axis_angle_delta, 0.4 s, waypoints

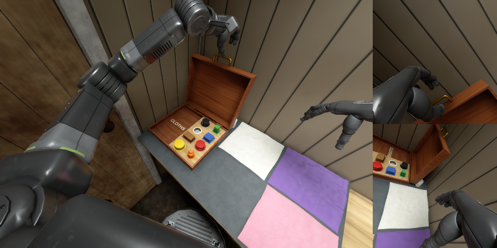R 448 -301 1102, 0 0 -100, 82 57 0, 96, tips 15 -12 123, 21 106 124, 4 106 125, -13 107 122, -28 104 102. L 638 43 1249, 45 -22 -86, -77 40 -50, 42, tips 15 -19 124, 24 -76 125, 7 -75 125, -10 -41 66, -21 -39 59. Base. Head 18 48. Camera 70 22 1431, 63 21 -75, 31 -95 -1

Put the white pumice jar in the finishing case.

right position: 0.4 0.1 -0.1; rotation: -0.24 0.94 0.23 0.2; thumb: 0.0 0.0 0.0; index: 0.0 0.0 0.0; ring: 0.0 0.0 0.0
left position: 0.4 0.2 -0.3; rotation: -0.45 0.85 0.27 0.2; gripper: 4.2; thumb: 0.0 0.0 0.0; index: 0.0 0.0 0.0; middle: 0.0 0.0 0.0; little: 0.0 0.0 0.0
base: 0.0 0.0 0.0
